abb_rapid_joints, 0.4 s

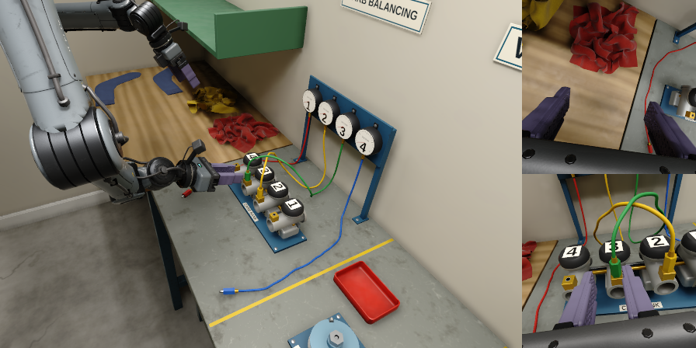R joints 3 31 -83 77 66 -14 -137, 380 -196 944, 94 2 -33, 3 -100 4, 34. L joints -14 24 -18 122 -34 -70 -107, 384 165 1069, 44 -11 -89, 12 -98 18, 94. Torso joints 786. Base. Camera 92 -834 1506, 39 67 -63, 88 -47 4
T_ROB_R: MoveAbsJ [3.4,31.0,-82.9,76.9,66.2,-13.9,-137.0], vmax, fine, tool0;
T_ROB_R: g_MoveTo 34.2;
T_ROB_L: MoveAbsJ [-13.7,24.1,-17.9,121.8,-33.6,-70.0,-107.4], vmax, fine, tool0;
T_ROB_L: g_MoveTo 94.0;
Set_torso [786.0];
Set_base [0.0,0.0,0.0];

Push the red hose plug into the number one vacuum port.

T_ROB_R: MoveAbsJ [4.5,37.9,-83.3,93.1,54.9,-30.4,-144.4], vmax, fine, tool0;
Set_base [0.0,-0.2,0.0];
